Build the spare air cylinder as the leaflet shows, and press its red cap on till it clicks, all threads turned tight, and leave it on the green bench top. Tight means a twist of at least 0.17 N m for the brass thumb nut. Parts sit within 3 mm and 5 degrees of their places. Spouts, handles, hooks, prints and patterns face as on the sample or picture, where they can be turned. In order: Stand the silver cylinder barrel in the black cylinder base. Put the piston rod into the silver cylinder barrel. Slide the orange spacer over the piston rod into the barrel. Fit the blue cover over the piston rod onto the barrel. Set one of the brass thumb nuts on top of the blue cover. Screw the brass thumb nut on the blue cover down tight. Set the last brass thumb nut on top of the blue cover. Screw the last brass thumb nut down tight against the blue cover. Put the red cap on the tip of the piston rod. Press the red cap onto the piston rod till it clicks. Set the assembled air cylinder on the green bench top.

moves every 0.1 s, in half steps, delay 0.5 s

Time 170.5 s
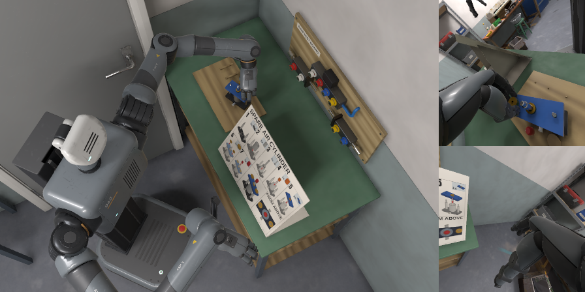C566 R500860327500600501591500459096t517487622i529606623m506607625r482607621e428816261 L511908493501600500499500600017t518470623i525436625m506437625r487460564e439825491

L496518508503568500500t498485496r500499498
L497518510501544502500t499484495i499511497m500504498r500499498
L497518510500524500500t499485496i499511498r500500498
L495518511t500488497i499509498m500501500r500500498
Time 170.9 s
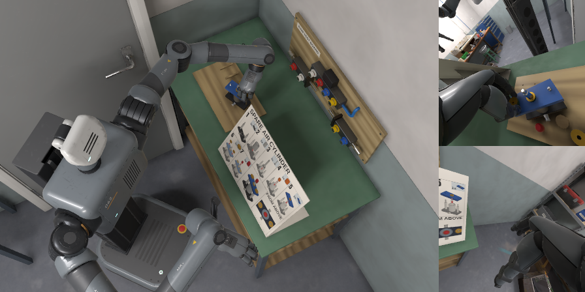C566 R500860326500600501591500459096t517487622i529606624m506607625r482607621e427816261 L512908493501600499556500583016t520470624i525435625m506439624r487459561e451829486

L497518510
L499518508502502499500t501491497i499508498m500498500
Lt500494499i499506499m500497501
L497514510
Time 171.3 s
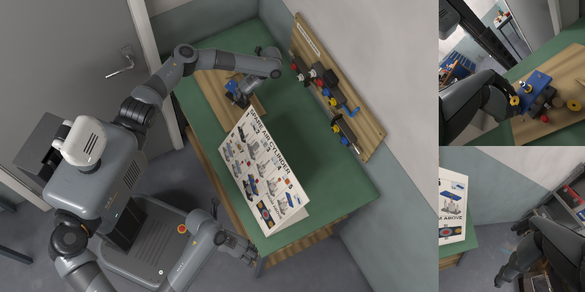C566 R500861326500600501591500459096t517487622i529606624m506607625r482607621e427816261 L512908493499600499588501548015t518470624i525434625m506443623r487458559e456830483

L497508510i500505499m500499500
L500502507t501497499i500501499m500501499
L499496506t501500500i500499500
L498492504t501501500i500499500m500500499
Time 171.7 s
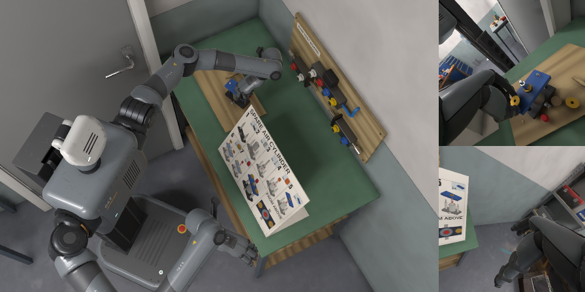C566 R500860326500600501591500459096t517487622i529606624m506607625r482607621e428816261 L511908493499600499589501545015t517470624i525435625m506443623r486458557e456830483

L500490500t501502500i500498500m500499500
Lt501502500i500497500m500498500
R498500497 Lt501505499i500495500m500493500r500501501
L502500499t500504500i500498500m500492501r500501505
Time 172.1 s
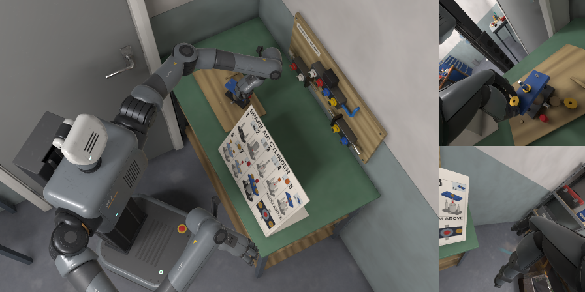C566 R501860327500600501591500459096t517487622i529606624m506607625r482607621e428816261 L511908494500600500590500545017t516470624i525434625m506440623r486458557e456829484

Lt500502500r500502506
Lm500497501r500501506
Lm500498501r500501505
hold
